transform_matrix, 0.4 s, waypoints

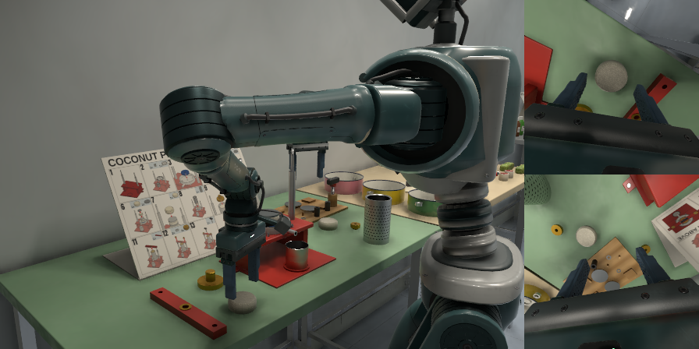R 393 -304 169, 0 0 -100, 72 70 0, 73. L 355 177 55, 0 -1 -100, 9 100 -1, 75. Base. Camera -38 929 485, 41 -88 -24, -91 -42 0
right matrix: -0.697 0.717 0.002 0.393 0.717 0.697 0.002 -0.304 0.000 0.003 -1.000 0.169; gripper: 0.073
left matrix: -0.996 0.092 -0.002 0.355 0.092 0.996 -0.005 0.177 0.002 -0.005 -1.000 0.055; gripper: 0.075
base: 0.000 0.000 0.000

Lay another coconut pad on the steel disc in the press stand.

right matrix: -0.640 0.769 -0.001 0.337 0.769 0.640 0.002 -0.347 0.002 0.001 -1.000 0.052
